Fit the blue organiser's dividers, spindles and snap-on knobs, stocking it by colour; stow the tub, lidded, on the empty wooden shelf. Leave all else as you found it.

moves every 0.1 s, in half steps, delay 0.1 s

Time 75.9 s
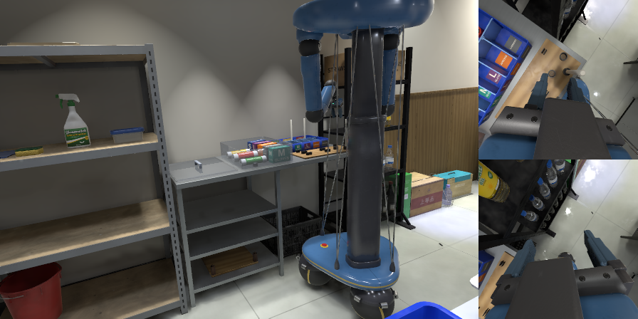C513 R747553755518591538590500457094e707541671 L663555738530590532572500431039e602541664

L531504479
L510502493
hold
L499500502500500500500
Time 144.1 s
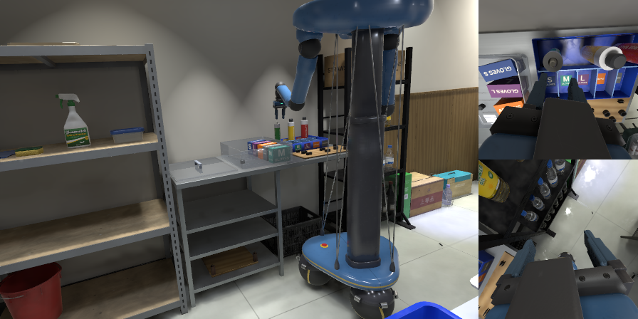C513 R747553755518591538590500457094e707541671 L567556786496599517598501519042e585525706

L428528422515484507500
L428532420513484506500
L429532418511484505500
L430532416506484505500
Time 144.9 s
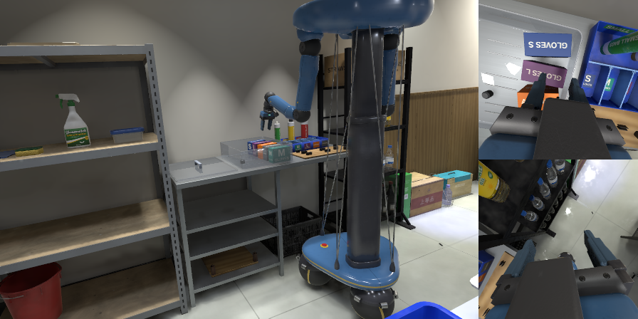C513 R747553755518591538590500457094e707541671 L536570750484594528591503542045e585540670

L436536412497484501500
L437538411495484498500
L439538411493484497500
L440538414494486495500
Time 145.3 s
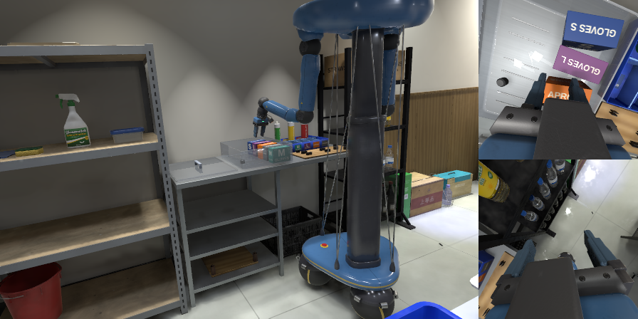C513 R747553755518591538590500457094e707541671 L522578730481595524585503553045e588541662

L441538412494488495500
L441538412492490494500
L441540412491494491500
L440540414492496492500
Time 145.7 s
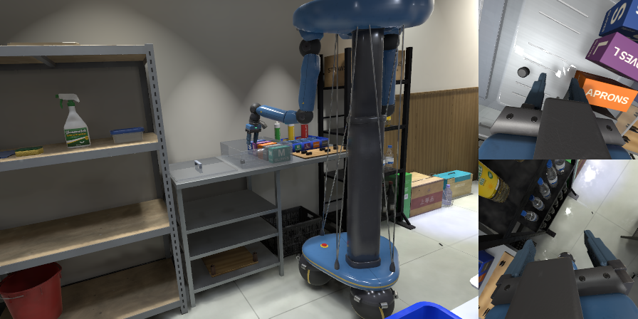C513 R747553755518591538590500457094e707541671 L507588708485597517580502560045e585541660

L440540419494498493500
L449534433495500496500
L460526452497500497500
L479514473
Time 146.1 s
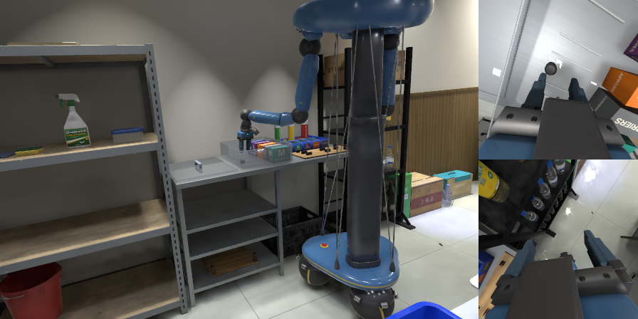C513 R747553755518591538590500457094e707541671 L497595694489598514580500560045e580541660

L492502492
hold
hold
L500500500
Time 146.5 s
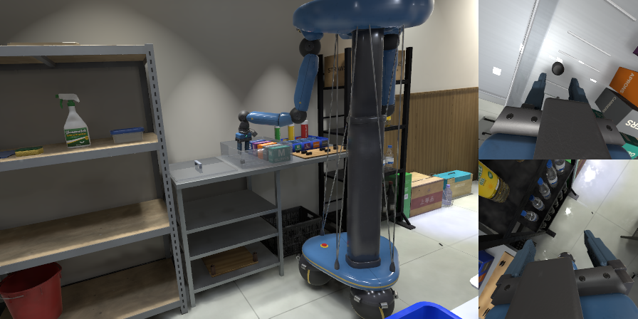C513 R747553755518591538590500457094e707541671 L495596692490598514580500560045e578540660

hold
hold
hold
hold
L497524503
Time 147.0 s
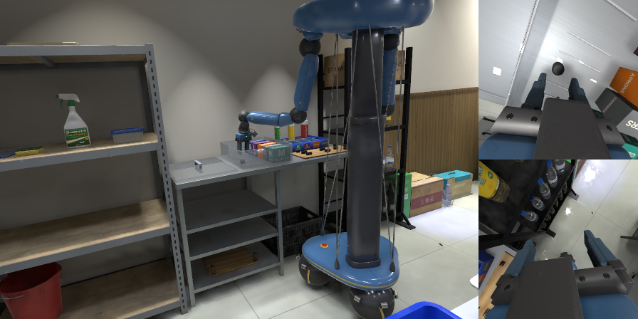C513 R747553755518591538590500457094e707541671 L495596692490598514580500560045e578540660

L492548508
L490558509
L490554509
L495542506
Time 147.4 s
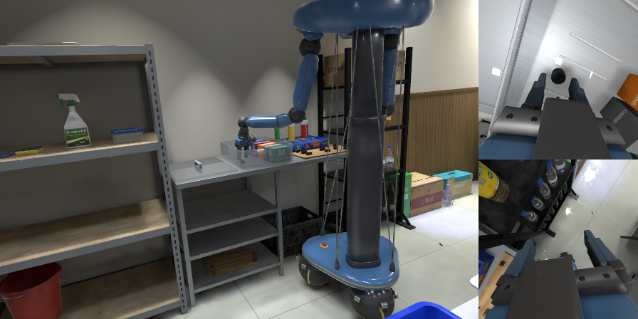C513 R747553755518591538590500457094e707541671 L493606693490599514580500560045e576540660

L498528504
L499512502
hold
hold
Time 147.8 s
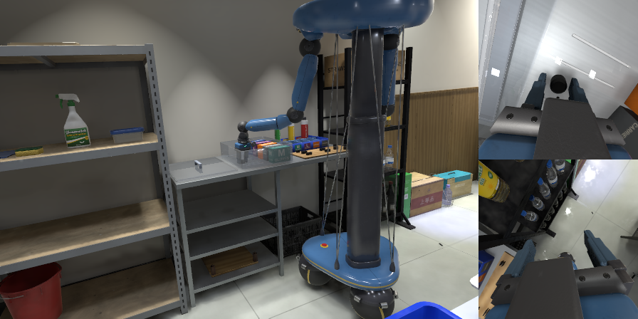C513 R747553755518591538590500457094e707541671 L493612694490598514580500560045e574539661

L500500500500500500460
L500500500500500500460
L500500500500500500460
hold
L500500500500500500470
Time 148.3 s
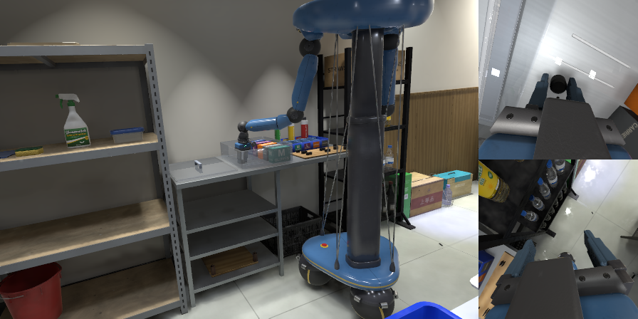C513 R747553755518591538590500457094e707541671 L493612694490598514580500560030e574539661

hold
hold
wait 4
L502476495
L507452494
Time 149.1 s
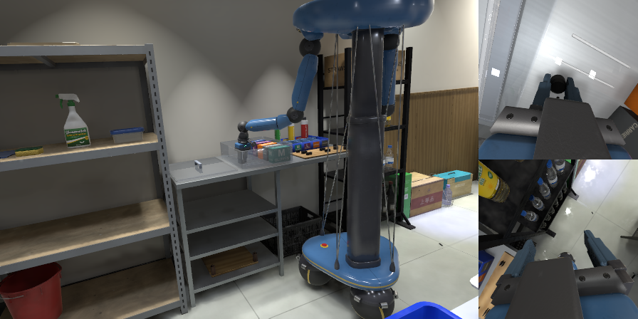C513 R747553755518591538590500457094e707541671 L493611694490599514580500560029e574539661

L516440507500502500500
L528436526500504500500
L542434549500506500500
L552438569500510500500
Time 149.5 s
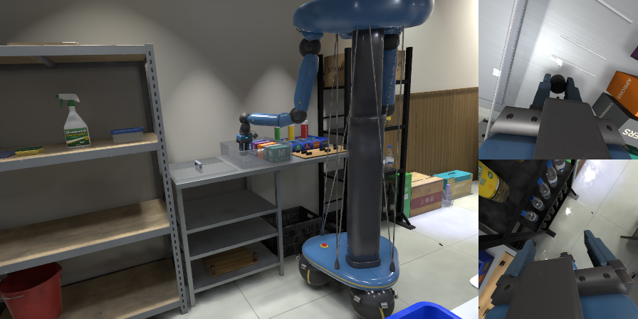C513 R747553755518591538590500457094e707541671 L497597697489598514581500559029e578540660

L557444582500512500500
L559448588501512498500
L561452589501512498500
L561454589501512498500
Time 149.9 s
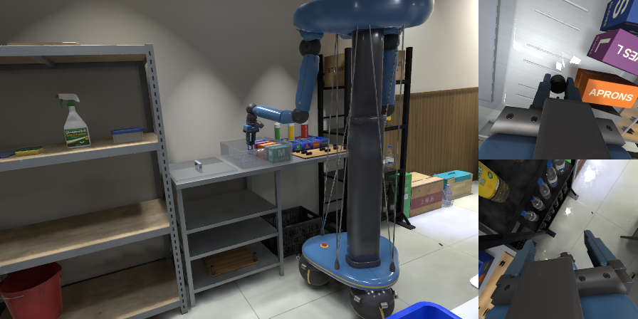C513 R747553755518591538590500457094e707541671 L512584718491598515586501551029e582541664

L560456590501510498500
L560456590501510498500
L562458591500512500500
L561458593500512500500
